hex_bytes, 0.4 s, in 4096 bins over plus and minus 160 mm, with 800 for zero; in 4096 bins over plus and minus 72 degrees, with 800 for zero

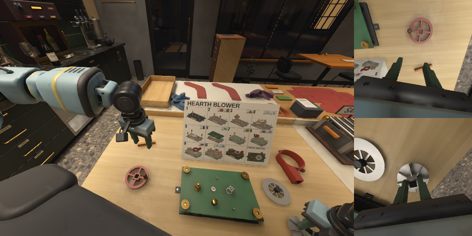R 425 526 51, 0 100 0, 63 0 -78, 24. L -136 379 289, -1 100 0, -92 -1 38, 51. Base. Camera 560, 0 65 76, 100 0 0

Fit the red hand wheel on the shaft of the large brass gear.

72963F542800800800FFB8DA8499167FE80366100D800800800
